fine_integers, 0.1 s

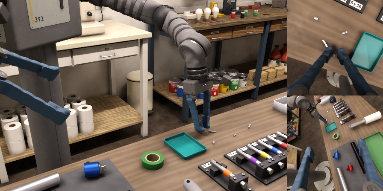R 500 -362 283, 37 71 -60, 76 -60 -25, 124. L 646 85 30, 19 -5 -98, -26 -97 0, 14. Camera 905 -707 500, -47 78 -41, 86 52 -1
50045,-36205,28270,-22094,-9031,-9128,12400,64633,8490,3041,30723,-4084,3036,1355

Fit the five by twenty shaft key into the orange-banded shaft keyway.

50032,-36217,28277,-22082,-9024,-9142,12400,64820,8416,2793,30769,-4075,2719,1354
